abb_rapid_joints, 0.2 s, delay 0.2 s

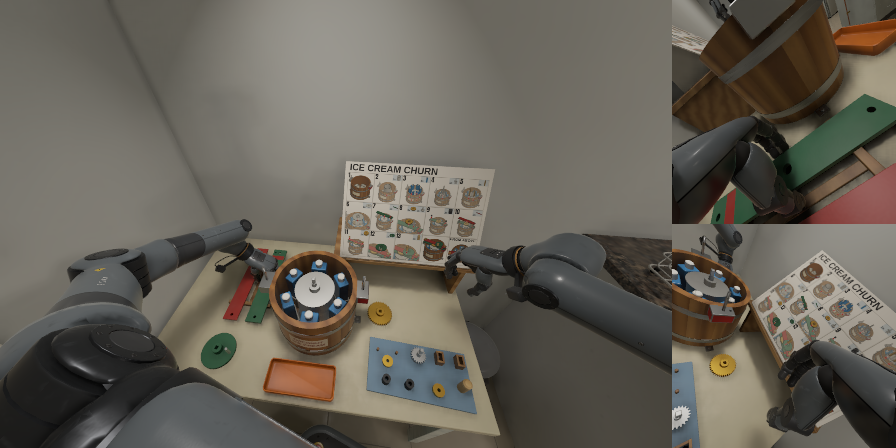R joints 51 73 -61 123 71 -46 12, 541 -130 264, 1 0 -100, 63 78 0, 41, tips 17 18 124, 26 75 125, 6 75 125, -13 40 67. L joints 24 66 -46 64 123 -60 -97, 470 453 22, 0 -1 -100, -30 95 -1, 60, tips 17 -7 124, 27 -84 125, 6 -84 125, -13 -40 67. Torso joints 724. Base. Camera 127 33 745, 68 29 -67, 39 -92 0
T_ROB_R: MoveAbsJ [50.8,73.4,-60.7,122.6,70.8,-45.6,12.1], vmax, fine, tool0;
T_ROB_R: g_MoveTo 40.6;
T_ROB_R: Set_thumb [17.0,18.0,123.7];
T_ROB_R: Set_index [26.1,75.2,124.6];
T_ROB_R: Set_middle [5.6,75.1,124.5];
T_ROB_R: Set_ring [-13.1,40.4,66.5];
T_ROB_L: MoveAbsJ [23.6,66.2,-45.9,64.0,122.6,-59.8,-97.3], vmax, fine, tool0;
T_ROB_L: g_MoveTo 60.1;
T_ROB_L: Set_thumb [16.9,-7.3,123.9];
T_ROB_L: Set_index [26.9,-83.7,124.7];
T_ROB_L: Set_middle [5.6,-84.1,124.6];
T_ROB_L: Set_ring [-13.1,-40.2,67.1];
Set_torso [724.2];
Set_base [0.0,0.0,0.0];

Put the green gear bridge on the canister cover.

T_ROB_R: Set_thumb [17.1,18.1,123.7];
T_ROB_R: Set_index [26.5,75.2,124.6];
T_ROB_R: Set_middle [5.6,75.0,124.5];
T_ROB_R: Set_ring [-13.1,40.4,66.6];
T_ROB_L: MoveAbsJ [23.5,66.3,-45.9,64.2,122.6,-59.6,-97.2], vmax, fine, tool0;
T_ROB_L: g_MoveTo 50.4;
T_ROB_L: Set_thumb [16.9,-14.4,123.4];
T_ROB_L: Set_index [26.8,-77.1,124.7];
T_ROB_L: Set_middle [5.6,-77.2,124.7];
T_ROB_L: Set_ring [-13.1,-39.7,67.2];
